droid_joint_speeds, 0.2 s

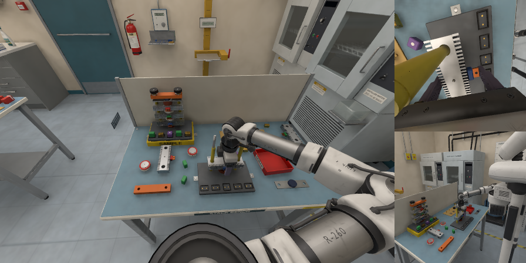R joints 72 98 -98 123 -88 79 131, 638 -84 81, 0 0 -100, -99 -15 0, 81. Torso joints 669. Base. Camera 253 8 645, 72 7 -69, 9 -100 0

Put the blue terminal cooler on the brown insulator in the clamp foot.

[-0.03, -0.09, -0.18, -0.02, -0.17, -0.10, 0.02, 0.38, 0.000, 0.000, 0.000, 0.00]
